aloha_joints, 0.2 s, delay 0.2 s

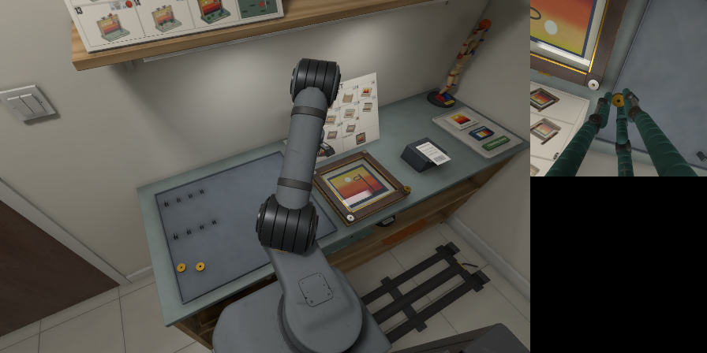R joints 5 35 47 96 -11 44 -116, 525 -271 84, 0 0 -100, -90 43 0, 24. Torso joints 754. Base. Head -26 50. Camera 9 136 823, 58 -28 -77, -43 -90 0
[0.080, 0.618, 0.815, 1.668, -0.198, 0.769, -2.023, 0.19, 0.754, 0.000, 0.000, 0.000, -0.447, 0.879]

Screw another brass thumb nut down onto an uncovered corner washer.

[0.216, 0.504, 0.903, 1.505, -0.226, 0.849, -2.334, 0.12, 0.754, 0.000, 0.000, 0.000, -0.445, 0.879]
